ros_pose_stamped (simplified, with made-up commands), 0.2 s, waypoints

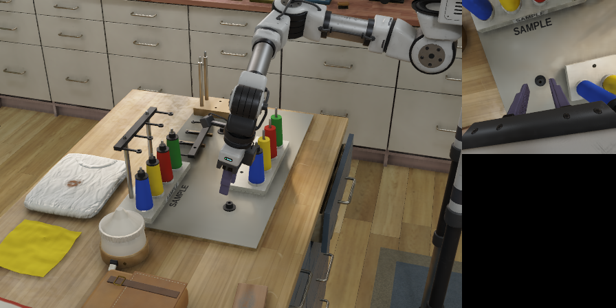R 640 384 79, 20 0 -98, 1 -100 1, 40. Base. Camera 234 1516 897, 28 -80 -52, -95 -33 -1
pose: {position: {x: 0.6403, y: 0.3843, z: 0.0793}, orientation: {x: 0.995, y: 0.006, z: 0.102, w: 0.003}}
gripper: {position: 0.0405}
base: {forward: 0.0000, left: 0.0000, turn_left: 0.000}

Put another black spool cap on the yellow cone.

pose: {position: {x: 0.6402, y: 0.3840, z: 0.0646}, orientation: {x: 0.994, y: 0.007, z: 0.110, w: 0.002}}
base: {forward: 0.0003, left: 0.0002, turn_left: 0.001}
